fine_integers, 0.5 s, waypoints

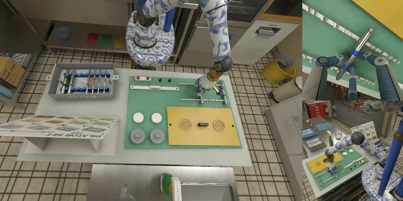R 406 350 32, -1 0 -100, 2 -100 0, 33, tips 0 -24 147, 21 12 147, -21 12 146. Base. Camera 811 1 732, -42 7 -91, -2 100 8
40592,35048,3225,31367,333,-80,3272,0,-2435,14676,2119,1192,14694,-2104,1239,14648,0,0,0

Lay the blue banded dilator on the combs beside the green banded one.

40586,35032,3247,31377,331,-65,2049,0,-1731,14680,1485,810,14701,-1704,939,14648,9,7,3
